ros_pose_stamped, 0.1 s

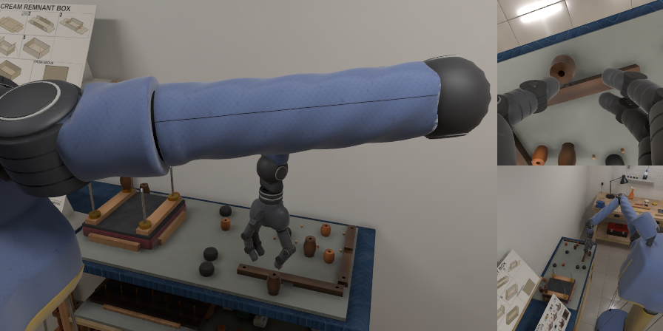R 526 -449 121, 0 1 -100, 35 94 1, 46, tips 0 -35 177, 15 33 178, -15 33 178. Base. Camera -352 -666 801, 87 27 -41, 30 -95 1
pose: {position: {x: 0.5259, y: -0.4488, z: 0.1208}, orientation: {x: -0.180, y: -0.984, z: -0.005, w: 0.001}}
gripper: {position: 0.0458}
thumb: {thumb_x: 0.0000, thumb_y: -0.0350, thumb_z: 0.1765}
index: {index_x: 0.0152, index_y: 0.0332, index_z: 0.1783}
middle: {middle_x: -0.0152, middle_y: 0.0334, middle_z: 0.1782}
base: {forward: 0.0000, left: 0.0000, turn_left: 0.000}

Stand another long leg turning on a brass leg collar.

pose: {position: {x: 0.5157, y: -0.4709, z: 0.1152}, orientation: {x: -0.176, y: -0.984, z: -0.001, w: -0.001}}
gripper: {position: 0.0462}
thumb: {thumb_x: 0.0000, thumb_y: -0.0359, thumb_z: 0.1765}
index: {index_x: 0.0152, index_y: 0.0333, index_z: 0.1782}
middle: {middle_x: -0.0152, middle_y: 0.0334, middle_z: 0.1781}
base: {forward: 0.0000, left: 0.0001, turn_left: 0.000}
